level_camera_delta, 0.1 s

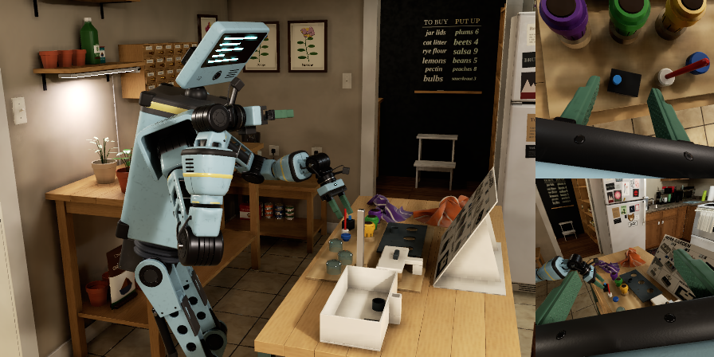R 9 207 1502, 72 7 69, 69 -15 -71, 110. L 266 637 1984, 44 83 -36, -63 0 -78, 58. Base. Camera 703, -1 24 97, 100 2 0

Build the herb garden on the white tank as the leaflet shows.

R500500500 L510520492500501499500 B500500500
